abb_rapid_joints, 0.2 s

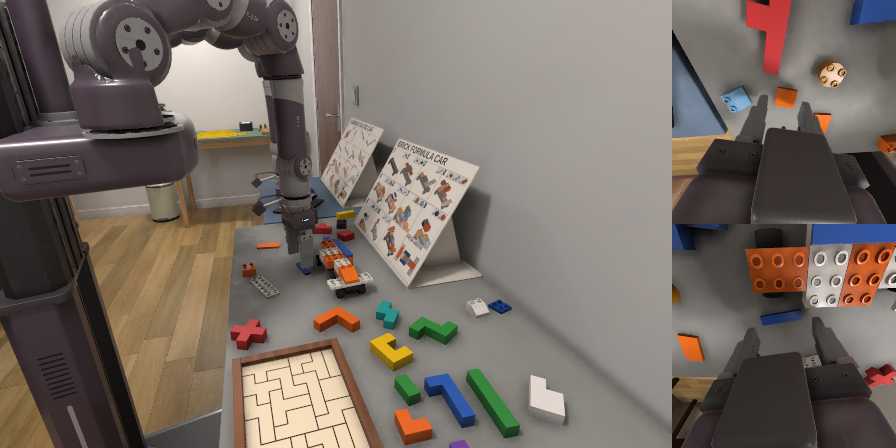R joints -31 60 30 88 4 2 25, 350 -15 43, -1 0 -100, 4 -100 0, 76. L joints 3 58 34 85 3 2 -36, 400 209 42, 0 0 -100, -49 -87 0, 45. Torso joints 849. Base. Camera 91 -806 447, 38 85 -37, 91 -42 -3
T_ROB_R: MoveAbsJ [-30.9,59.7,30.5,88.2,4.3,2.1,24.5], vmax, fine, tool0;
T_ROB_R: g_MoveTo 76.4;
T_ROB_L: MoveAbsJ [3.4,58.0,34.2,85.3,3.0,2.5,-35.9], vmax, fine, tool0;
T_ROB_L: g_MoveTo 44.9;
Set_torso [848.9];
Set_base [0.0,0.0,0.0];

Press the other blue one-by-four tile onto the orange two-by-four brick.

T_ROB_R: MoveAbsJ [-31.1,60.6,30.3,87.4,4.2,2.2,24.7], vmax, fine, tool0;
T_ROB_L: MoveAbsJ [3.4,58.0,34.2,85.3,3.1,2.5,-36.0], vmax, fine, tool0;
Set_base [0.0,-0.2,0.0];
